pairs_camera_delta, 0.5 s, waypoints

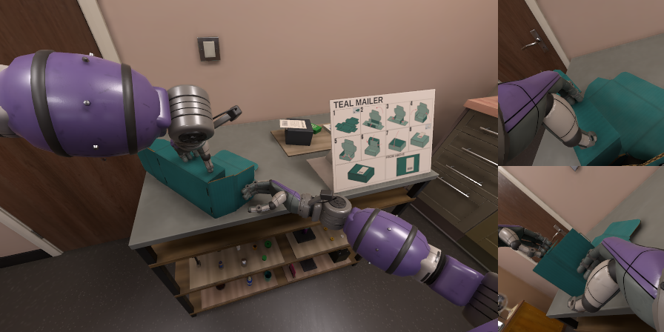R 1 93 506, -95 27 -16, -29 -61 73, 43, tips 15 17 125, 21 77 126, 4 72 124, -13 78 122. L -126 -10 490, 11 66 74, 65 52 -56, 64, tips 18 -14 124, 21 -90 125, 2 -95 125, -12 -92 122. Base. Head -14 40. Camera 1312, 0 -77 -64

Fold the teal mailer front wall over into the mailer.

R: position x=-12 y=-16 z=+21 rotation rx=+0.0 ry=-2.3 rz=-1.9 grip=+6 thumb thumb_x=+0 thumb_y=+0 thumb_z=+0 index index_x=+0 index_y=+0 index_z=+0 middle middle_x=+0 middle_y=+11 middle_z=+2 ring ring_x=+0 ring_y=+0 ring_z=+0 | L: position x=+3 y=+11 z=+7 rotation rx=-0.7 ry=+0.7 rz=+0.2 grip=+16 thumb thumb_x=-6 thumb_y=+19 thumb_z=-1 index index_x=+0 index_y=+0 index_z=+0 middle middle_x=+2 middle_y=+5 middle_z=+0 ring ring_x=+0 ring_y=+0 ring_z=+0 | base forward=+0 left=+0 turn_left=+0.0
